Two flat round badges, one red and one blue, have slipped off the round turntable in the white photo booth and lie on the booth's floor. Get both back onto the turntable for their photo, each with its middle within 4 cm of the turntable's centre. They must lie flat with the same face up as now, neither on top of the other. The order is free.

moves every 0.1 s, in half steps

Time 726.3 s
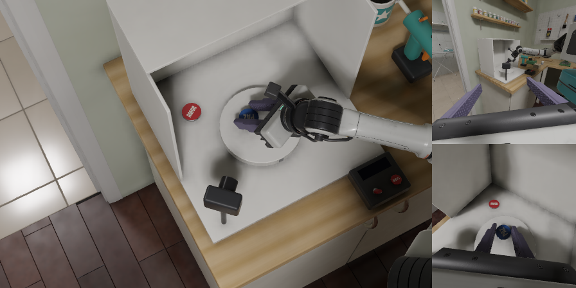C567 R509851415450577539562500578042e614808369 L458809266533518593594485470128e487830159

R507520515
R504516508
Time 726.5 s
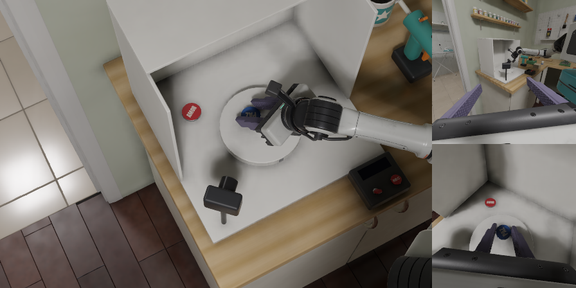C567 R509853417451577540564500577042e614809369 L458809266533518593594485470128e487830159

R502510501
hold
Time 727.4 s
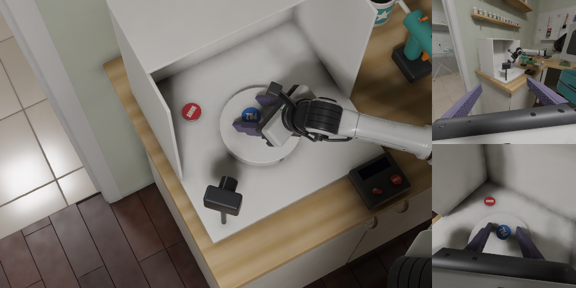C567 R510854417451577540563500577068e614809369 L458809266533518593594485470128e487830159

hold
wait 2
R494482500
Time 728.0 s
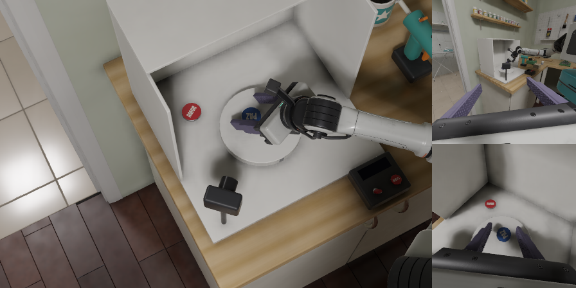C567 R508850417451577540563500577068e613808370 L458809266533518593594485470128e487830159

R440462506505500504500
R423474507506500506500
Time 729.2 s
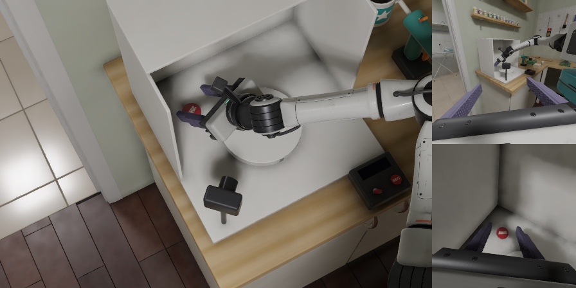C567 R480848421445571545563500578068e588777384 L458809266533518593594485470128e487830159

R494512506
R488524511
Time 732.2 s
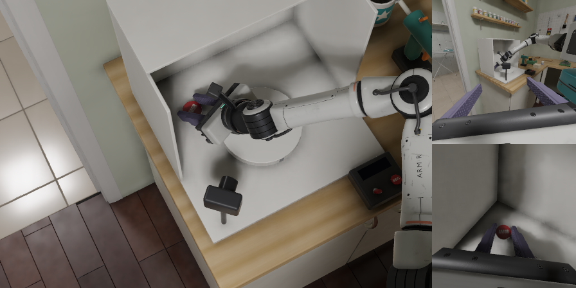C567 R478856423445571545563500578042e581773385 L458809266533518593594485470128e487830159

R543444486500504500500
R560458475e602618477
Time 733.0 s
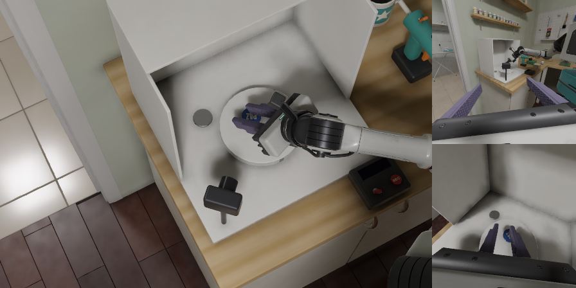C567 R509847412447570548567501574032e617813366 L458809266533518593594485469128e487830159

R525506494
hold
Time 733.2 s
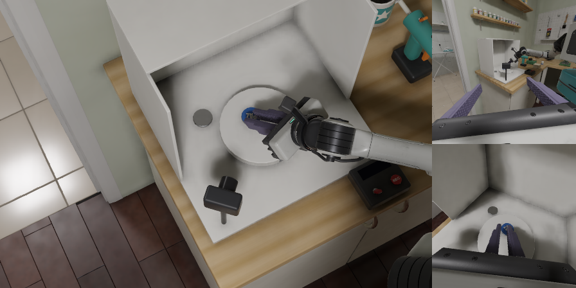C567 R512848411448570548568500574007e619813363 L458809266533518593594485469128e487830159

hold
R497498501499496502540
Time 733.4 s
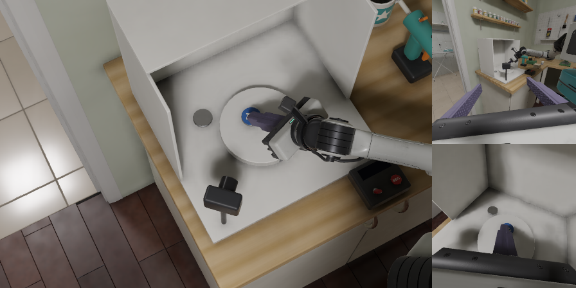C567 R512848411448571548568500573000e619813363 L458809266533518593594485470128e487830159

R491496501497492503540
R484492503491490507540
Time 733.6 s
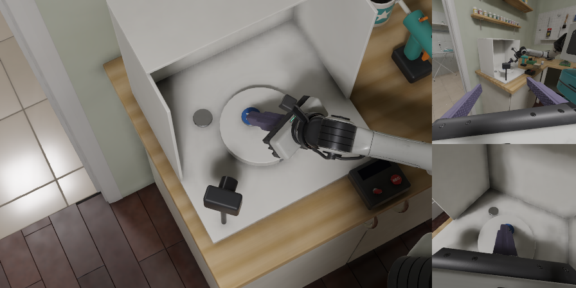C567 R511847411446570546566502575000e619813363 L458809266533518593594485470128e487830159

R478490507485490512540
R469486508476492515540
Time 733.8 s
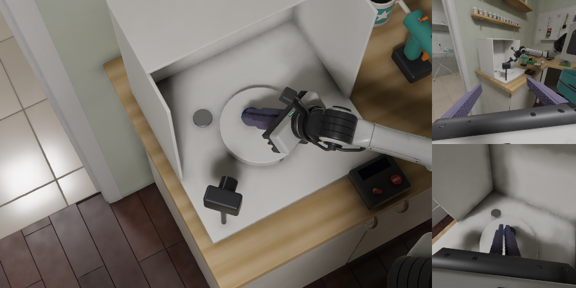C567 R509846412441570540563509578017e619813364 L458809266533518593594485470128e487830159

R463484508468498518540
R458484511459506519530
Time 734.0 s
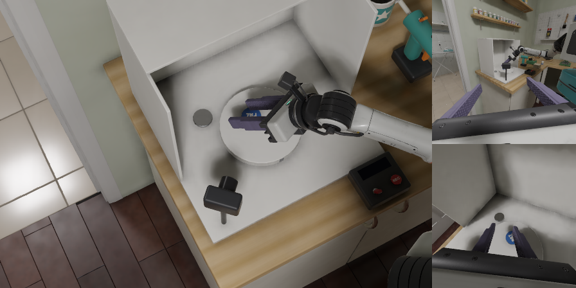C567 R504844413436571530561522576057e616812366 L458809266533518593594485470128e487830159

R458486511450516521500
R458488511445526519500e466480530
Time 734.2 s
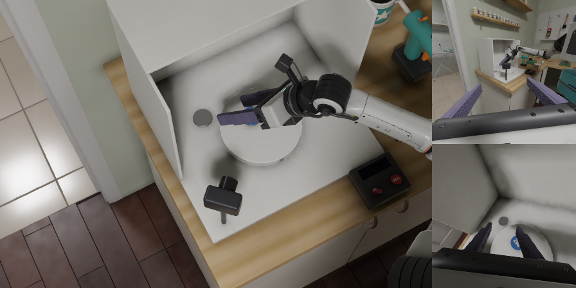C567 R500843414432570521562541567069e612811369 L458809266533518593594485470128e487830159

R461494509442534515500
R463496508438540512500
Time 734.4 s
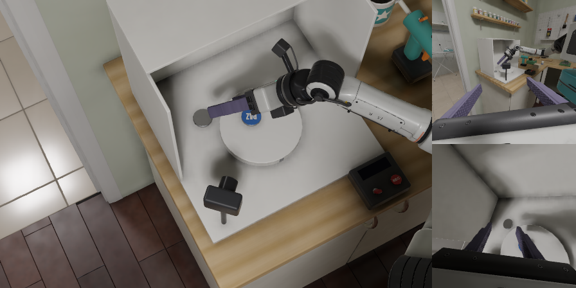C567 R495842415430570513567558547069e608808373 L458809266533518593594485470128e487830159

R466498507437546511500
R469498508437552510500
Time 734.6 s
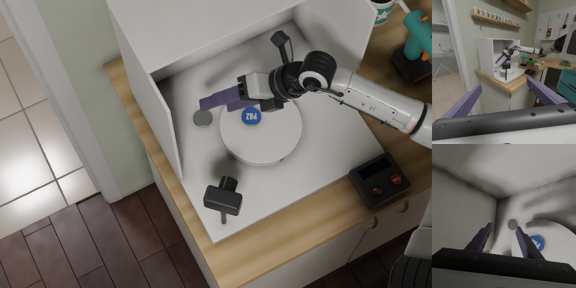C567 R491842416429570508570569520069e605806375 L458809266533518593594485470128e487830159

R474500508438558508500
R476500507439560506500
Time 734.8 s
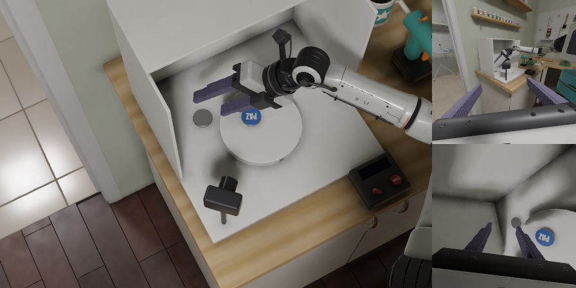C567 R488842417428569507568572487069e603803377 L458809266533518593594485470128e487830159

R479500505437562505500e485472514
R482500504436562507500e490472511
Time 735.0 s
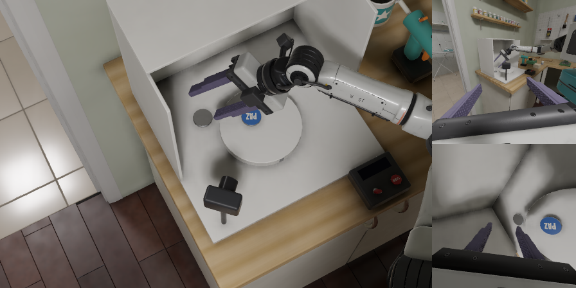C567 R486842418429570507560566455069e601800379 L458809266533518593594485470128e487830159

R486500504436562507500
R490502503437562505500
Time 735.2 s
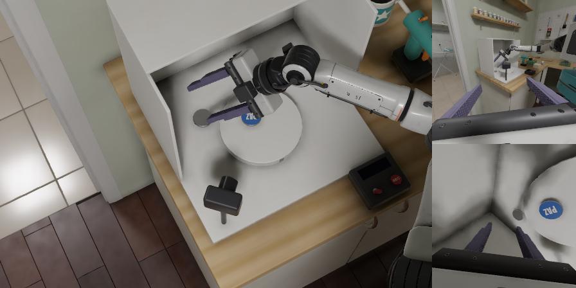C567 R484842418429570507545553428069e600798380 L458809266533518593594485470128e487830159

R492504504439562506500
R496514501440560506500
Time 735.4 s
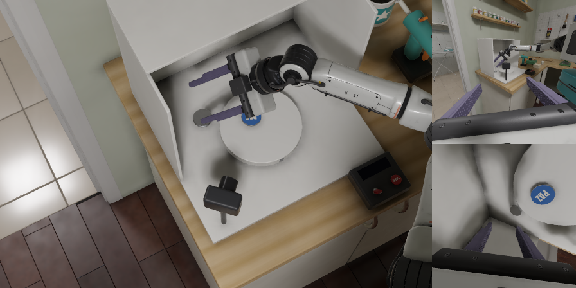C567 R483842418429570507524534409069e599796380 L458809266533518593594485470128e487830159

R498524499443554505500
R500534500456542505500
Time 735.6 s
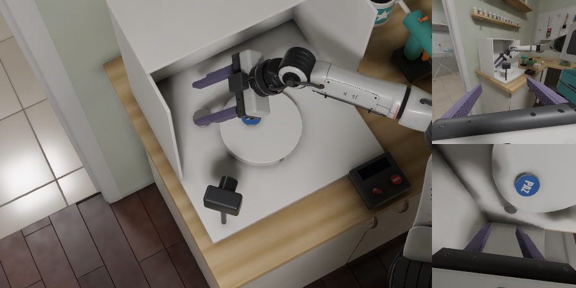C567 R483845418429570507503513401069e599795381 L458809266533518593594485470128e487830159

R500540500471528503500
R501542498487514502500
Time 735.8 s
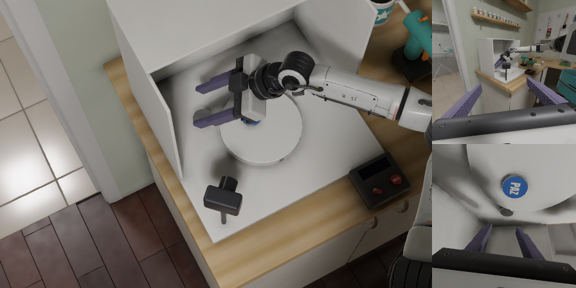C567 R483849418429570507492502400069e598795381 L458809266533518593594485470128e487830159

R500538500496504501500
R500534500
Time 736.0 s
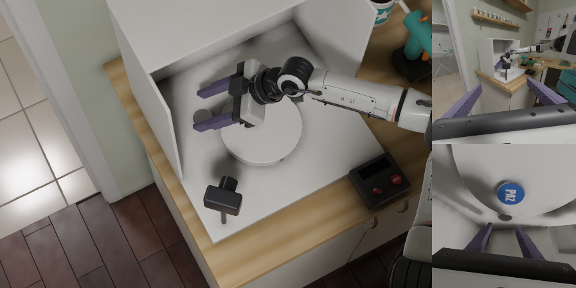C567 R483854418429570507490500401069e598796381 L458809266533518593594485470128e487830159

R499526502
R500522500
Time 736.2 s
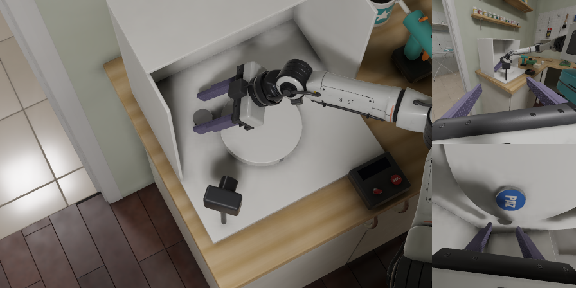C567 R483857418429570507490499401069e597795381 L458809266533518593594485470128e487830159

R500518500
R500512500
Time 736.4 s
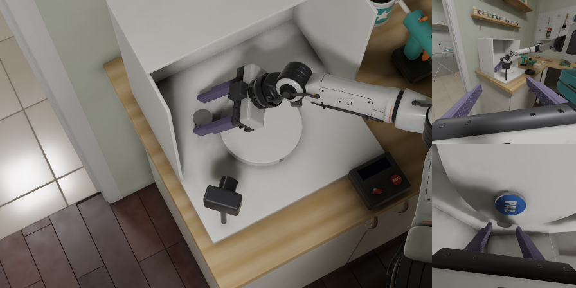C567 R483859418429570507490500400069e597796381 L458809266533518593594485470128e487830159

R500508500
R500504500
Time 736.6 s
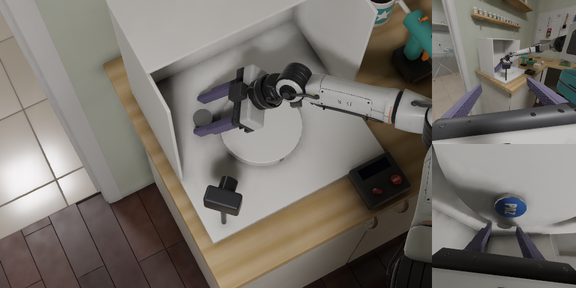C567 R483860418429570507490500400069e597796381 L458809266533518593594485470128e487830159

hold
hold
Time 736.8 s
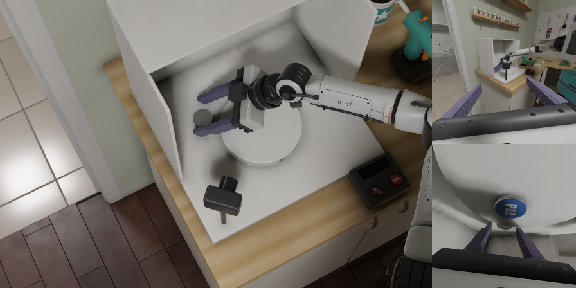C567 R483860418429570507490500400069e597796381 L458809266533518593594485470128e487830159

hold
R500500500500500500460
R500500500500500500460
R500500500500500500460
hold
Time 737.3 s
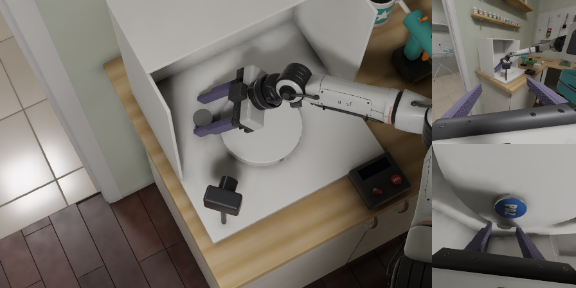C567 R483860418429570507490500400063e597796381 L458809266533518593594485470128e487830159

hold
R500500500500500500460
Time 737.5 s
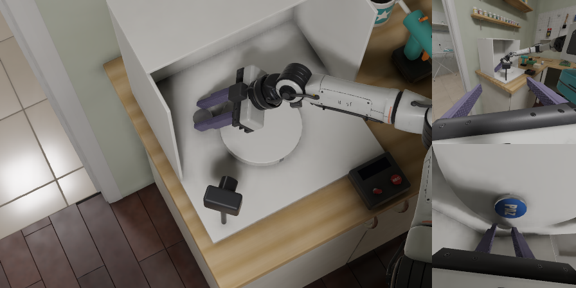C567 R483860418429570507490500400042e597796381 L458809266533518593594485470128e487830159

R500500500500500500490
R500500500500500500490
R500500500500500500490
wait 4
R500496500
R500488500
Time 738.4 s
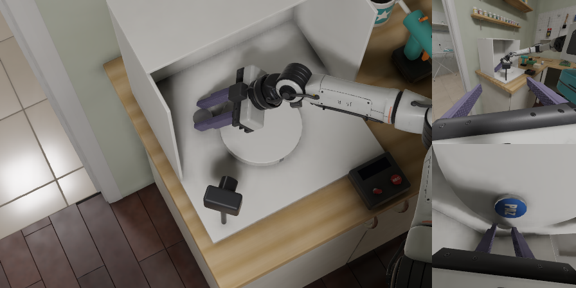C567 R483859418429570507490500400042e597796381 L458809266533518593594485470128e487830159

R501478498
R501470498
